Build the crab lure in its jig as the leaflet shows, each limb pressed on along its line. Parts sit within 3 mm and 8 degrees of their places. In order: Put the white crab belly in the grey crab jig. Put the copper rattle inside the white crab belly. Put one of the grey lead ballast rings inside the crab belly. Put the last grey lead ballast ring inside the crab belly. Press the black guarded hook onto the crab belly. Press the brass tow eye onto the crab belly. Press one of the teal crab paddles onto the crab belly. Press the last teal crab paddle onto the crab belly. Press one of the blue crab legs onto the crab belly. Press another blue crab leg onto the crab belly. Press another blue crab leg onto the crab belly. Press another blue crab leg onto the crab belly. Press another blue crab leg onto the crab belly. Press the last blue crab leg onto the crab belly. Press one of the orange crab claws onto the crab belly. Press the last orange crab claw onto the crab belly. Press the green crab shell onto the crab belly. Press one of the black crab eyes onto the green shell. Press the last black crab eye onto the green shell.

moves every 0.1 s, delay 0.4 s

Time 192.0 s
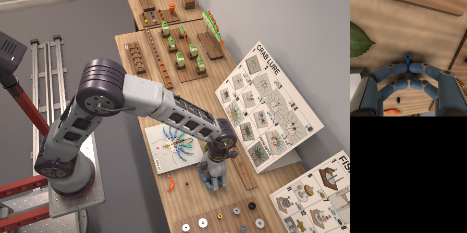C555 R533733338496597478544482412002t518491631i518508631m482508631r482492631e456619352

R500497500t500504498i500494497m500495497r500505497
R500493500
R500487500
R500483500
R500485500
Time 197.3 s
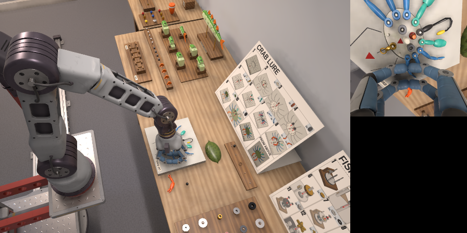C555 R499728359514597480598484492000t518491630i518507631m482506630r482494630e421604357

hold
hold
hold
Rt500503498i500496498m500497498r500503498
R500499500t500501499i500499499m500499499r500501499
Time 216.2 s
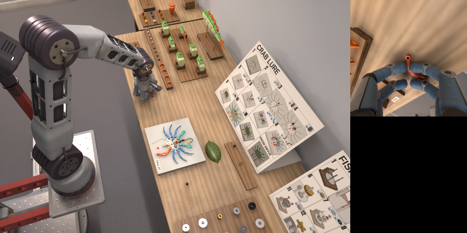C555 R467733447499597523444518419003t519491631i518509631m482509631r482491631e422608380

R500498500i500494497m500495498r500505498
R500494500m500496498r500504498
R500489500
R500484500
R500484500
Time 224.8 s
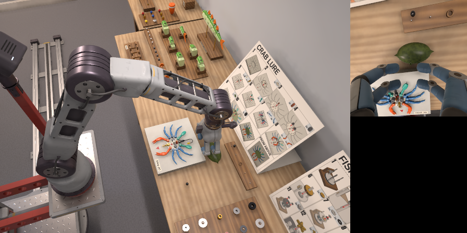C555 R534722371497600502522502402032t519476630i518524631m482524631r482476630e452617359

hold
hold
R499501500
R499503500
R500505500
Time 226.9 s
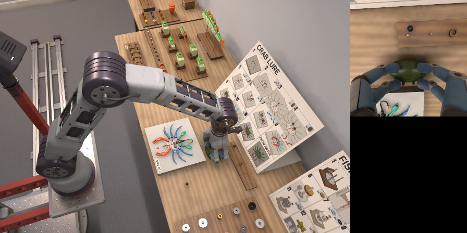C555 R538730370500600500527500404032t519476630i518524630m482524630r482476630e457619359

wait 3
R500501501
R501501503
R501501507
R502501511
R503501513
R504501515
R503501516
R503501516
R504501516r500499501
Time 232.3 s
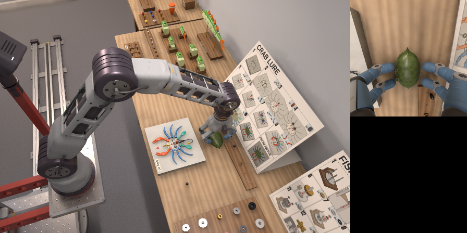C555 R542731386500600500596500527054t519465634i518535635m482535634r482465634e461623367

R500505500
R500500500
hold
Rm500501501
hold
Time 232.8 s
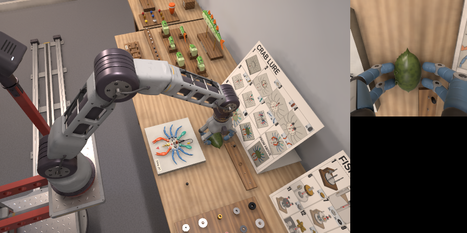C555 R542733386500600500596500527054t519465634i518535634m482535634r482465634e461624367

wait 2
R500503500t500502498i500498498m500498498r500503498
R500505500t500505496i500495496m500495496r500506496
R500505500
Ri500496498m500495498r500505498
Rt500499503i500498500m500498500r500502500
Rt500502502i500495499m500495499r500506499
Ri500494499m500494499
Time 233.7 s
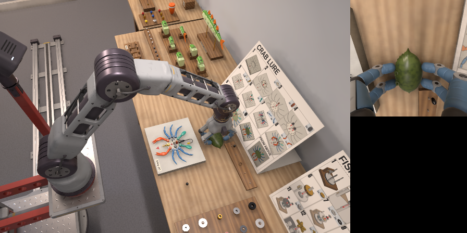C555 R542734386500600500596500527048t519469631i518532631m482532631r482468631e462624367

Rt500503501
hold
hold
R500499500
R500496500
R500492500
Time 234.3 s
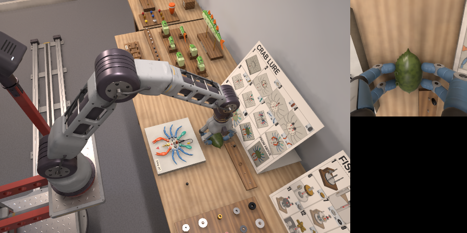C555 R542734386500600500596500527048t519468632i518532632m482532632r482469631e462624367

R500489500t500504499
R500487500
R500486500
R500485500
R500486500
R499491500
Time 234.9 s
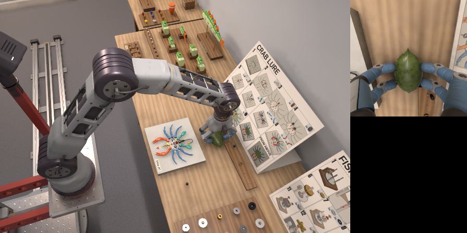C555 R542730386500600500596500527048t519468634i518531632m482532632r482468632e460623367

R500496500
hold
hold
hold
R495498499
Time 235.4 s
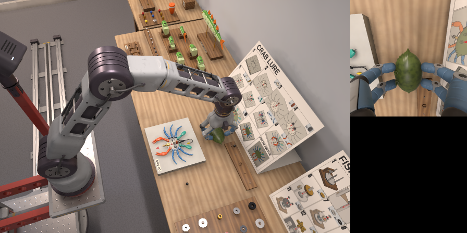C555 R542725386500600500596500527048t519468634i518531632m482532632r482468632e458621366

R489496498
R477492495500499500500
R467492493
R454491490501498501500
R445494489501498501500
R441497487501497501500
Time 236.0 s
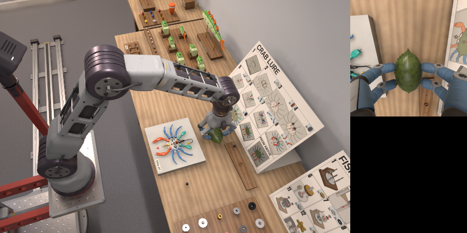C555 R538723385500600500596500527048t519468634i518531632m482532632r482468632e454619365

R443502488
R452505489500498501500
R461506492
R474506494500499501500
R484504497500499501500
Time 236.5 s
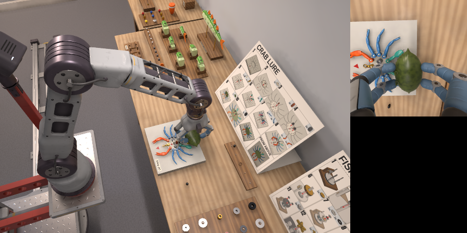C555 R512721379500600502595500531048t519468634i518531632m482532632r482468632e433608360

R494502499
R498501500
hold
hold
hold
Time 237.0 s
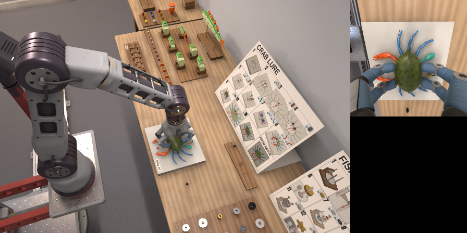C555 R499723377499600502595500532048t519468634i518531632m482532632r482468632e425605358

R500500500500501500500
R501501499501503500500
R501501499501503500500
R500502499
R500503500500501500500
R500504500
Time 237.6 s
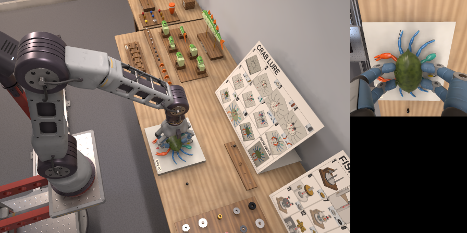C555 R499723377499600502595500531048t519468634i518531632m482532632r482468632e425605358

R500504500
R500503500
R500503500
R500504500
R500504500
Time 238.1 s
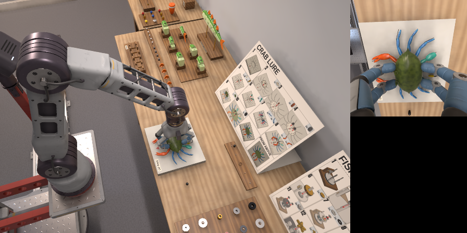C555 R500725377499600502596500529048t519468634i518531632m482532632r482468632e426605358

R500504500
R500503500
R500504500
R500500500
hold
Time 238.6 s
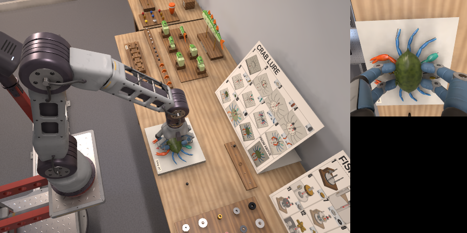C555 R500727377499600502596500529048t519468634i518531632m482532632r482468631e427606359

hold
hold
hold
hold
R500501500500499500500
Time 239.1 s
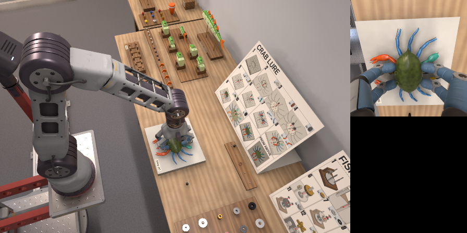C555 R499727376499600502596501529048t519468634i518531632m482532632r482468631e427606359

hold
R500501500500499499500i500495500m500495500r500505500
Rt500503499i500497500m500496500r500503500
R500500500500499500500t500501500i500499500m500499500r500501500
R501499500t500499500i500501500m500501500r500499500
R501497500t500499501i500501501m500501501r500499501
R500496500i500501502m500501502r500499502
Rt500499502i500502503m500502503r500498503
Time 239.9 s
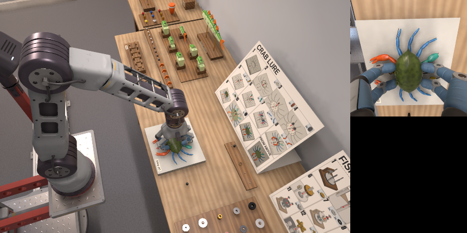C555 R499727376499600502595500530048t519468634i518532632m482532632r482469632e427605359

R500498500t500498502i500502502m500502502r500498503
R500495500i500502501m500502501r500498502
R500491500t500498500
R500488500
R500487499t499501497i500499498m500499498r500501498
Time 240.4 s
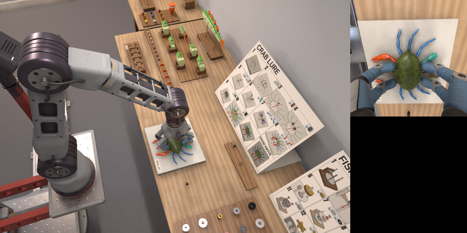C555 R500725376499600502595500531052t519466636i518534635m482534635r482466635e426605359

R501490496t499507494i500495495m500495495r500505495
R503496490499500499500t500510496i500492496m500492496r500508496
R506500481498500499500t500509498i500490498m500490498r500510498
R508500472497500499500i500490499m500490499r500510499
R512499461495500499500t500503500m500489500r500511500
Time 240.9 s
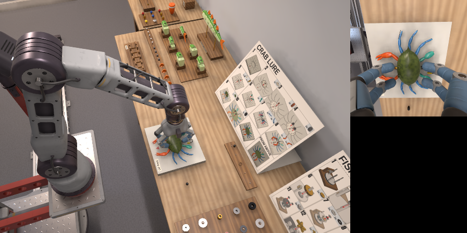C555 R500720376499600502595500531050t518467633i518533633m482533633r482467633e423604358

R514499453494500498500t500505500i500495500m500495500r500506500
R516500448494500498500t500503500i500495500m500496500r500504500
R516501447494500498500
R515505450493500498500t500503500
R513509456494500498500t500499500
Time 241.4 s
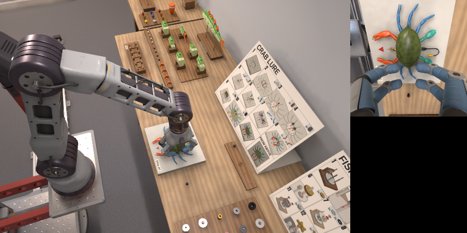C555 R505720360501600496595500531027t518478631i518521631m482519631r482481631e425605355

R510511466495500498500t500501498i500496498m500496498r500505498
R508512474t500501500i500499500m500499500r500501500
R505510484497500499500t500502500i500499500m500499500r500501500
R503507490t500502501i500502501m500501501r500498501
R501503496
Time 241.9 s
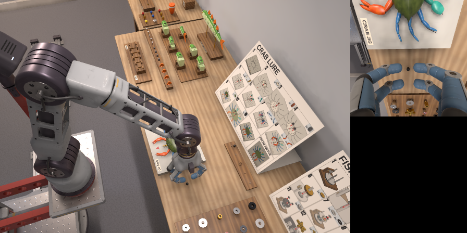C555 R512723337504599488595500531021t518480631i518516630m482517630r482483631e431607350

Rt500501500m500501500r500499500
hold
hold
R500501500
R500504500
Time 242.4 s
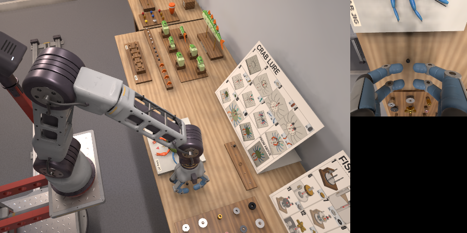C555 R513726332505599485595500531018t518483631i518517630m482517630r482483631e434608349

R500506500
R500506500
R500506500
R500506499500501500500
R500507499
R500507500
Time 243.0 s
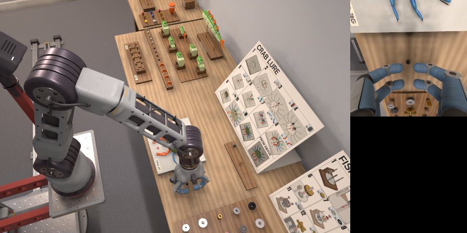C555 R513728332505599485595500531018t518483631i518517631m482517630r482483631e435608349

R500507500
R500506500
R500506500
R500505500
R500505500
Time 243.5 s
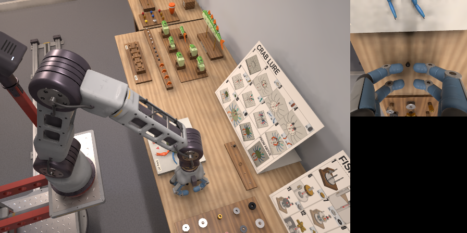C555 R513731332505599485595500530018t518483631i518517631m482517630r482483631e437609348

R500505500
R500505500
R500500500
hold
hold
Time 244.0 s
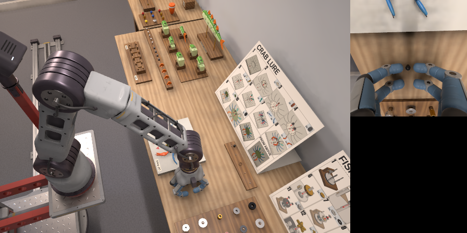C555 R513733331505599485595500530018t518483630i518517630m482517630r482483631e438609348

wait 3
R500497500
R500495501
R500495501
hold
hold
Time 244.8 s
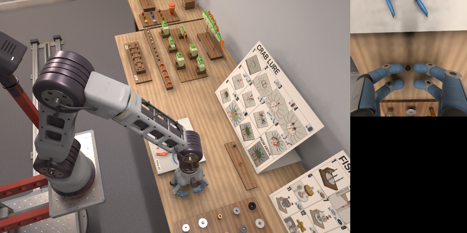C555 R513733331505599485595500530018t518483631i518517630m482517630r482483631e438609348

Rt500502500i500498500m500498500r500502500
Rt500505500i500495500m500495500r500505500
Rt500505500
Rt500504500i500495500m500495500r500505500
Rt500503500i500495500m500495500r500505500
Rt500503500i500495500m500495500r500505500
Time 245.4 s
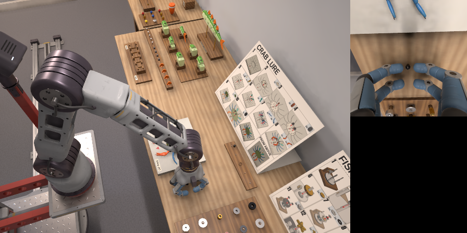C555 R513732332505599485595500530016t518484631i518516631m482516630r482484631e437609348

Rt500504500i500495500m500495500r500505500
Rt500499500i500500499m500495500r500505500
Rt500501498i500496497m500498498r500502498
Rt500503497i500494496m500496497r500504497
R500499500
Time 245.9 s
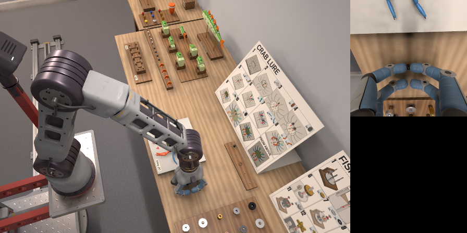C555 R513732332505599485595500530005t518490631i518510631m482508631r482492631e437609348

R500495500t500504498
R500490500t500503499i500495499m500498499r500503499
R500484500i500496499r500502499
R500481500
R500487500i500496497
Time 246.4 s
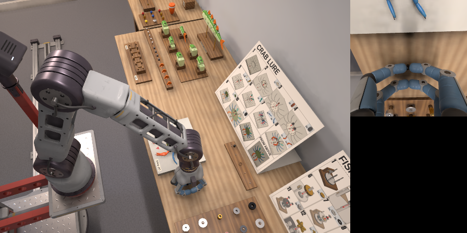C555 R513732332505599485595500530005t518489631i518509630m482506630r482494630e437609348

hold
R500500500
hold
hold
R499496503
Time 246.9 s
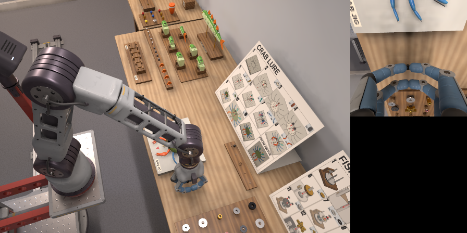C555 R513725332505599485595500530004t518489631i518509631m482507630r482494630e433607349

R496491508
R492485517
R488482525
R484481536500499500500
R480485544
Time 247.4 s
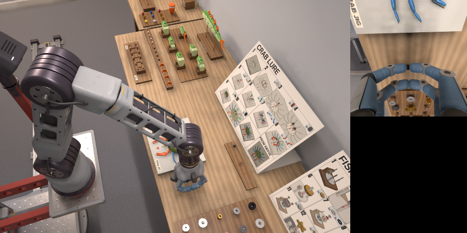C555 R512723333505599485595500530004t518489631i518509631m482507630r482494630e432607349

R477492550
R477499551
R479504545
R483506536t500503498i500495497r500503498
R489506524t500504498i500494497m500497498
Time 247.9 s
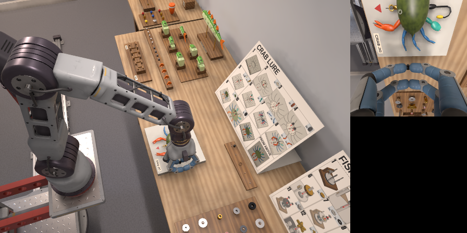C555 R504716351505599485595500531004t518489631i518509631m482507630r482494630e420604354

R494505515t500503498i500495497
R497503507i500496498m500498499r500502499
hold
hold
hold
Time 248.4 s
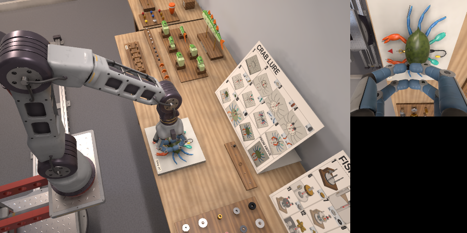C555 R496718368505599485595500531004t518489631i518509631m482506630r482494630e417603357

hold
R501501500
hold
R501502500
R500502500
R500504500
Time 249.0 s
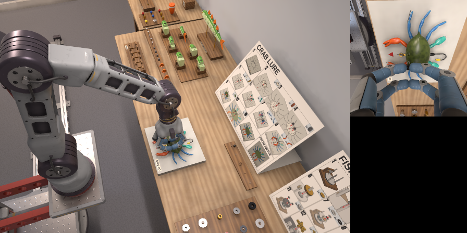C555 R496718368505599485595500531004t518489631i518510631m482507630r482494630e417603357

R500504500
R500504500
R500503500
R500503500
R500504500
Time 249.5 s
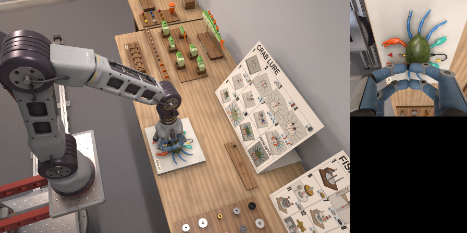C555 R496720368505599485595500531004t518490631i518510631m482507630r482494630e418603358

R500504500
R500504500
R500505500
R500499500i500495498
hold
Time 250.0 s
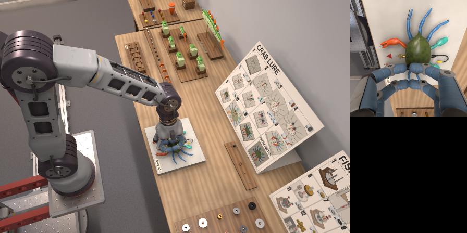C555 R496721368505599485595500531004t518489631i518509631m482507630r482494630e419604358

hold
hold
R500500500
hold
Rt500502499i500497498m500499499
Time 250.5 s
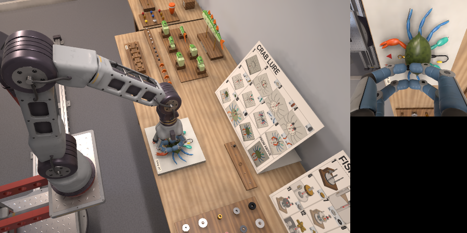C555 R496721368505599485595500531004t518489631i518509631m482507630r482494630e419604358

R500501500t500501500i500499500m500499500r500501500
Rt500499500i500501500m500501500r500499500
hold
R500498500t500498500i500502500m500501500r500498500
R500493500t500498500i500502500m500502500
R500489500t500495500i500505500m500505500r500495500
R500488500t500496500i500505500m500507500r500493500
R503490500500503500500t501500500i500502500m500504500r500496500
R506494500500508500500t500499499i500503499m500505500r500495500
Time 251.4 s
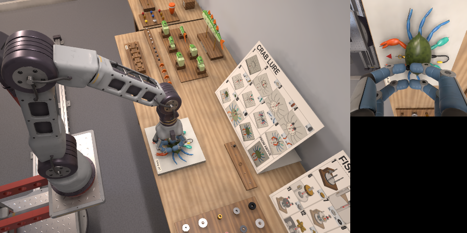C555 R496720368505599485595500531008t518487631i518511631m482508630r482492630e418603358

R513498500500516500500t500499500
R522500500500526500500i500502500
R530500500500537500500
R537500502500546500500
R542500503500551500500
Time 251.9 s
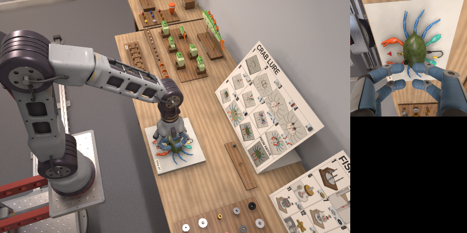C555 R499716368504599485598500520017t518484630i518516630m482516630r482485630e419604358

R545501504500553500500
R545500505500554500500
R546500507500554500500
R547500507499554500500
R548501508499553500500
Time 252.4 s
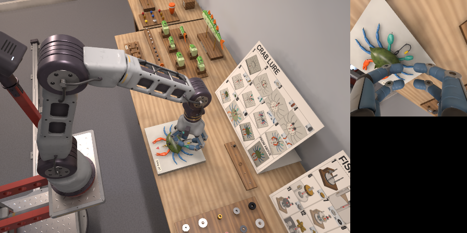C555 R517716369491599487584500446018t518483631i518517631m482517630r482483630e440610361

R546504508500551499500
R544508507500547499500
R538511506500541499500
R532515506500533500500
R523514504500524500500
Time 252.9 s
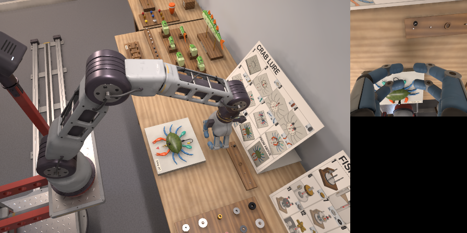C555 R540717374484599499508500400018t518483631i518517631m482517630r482483630e461623361

R515512503500516500500
R508507501500509499500
hold
R501501500
hold
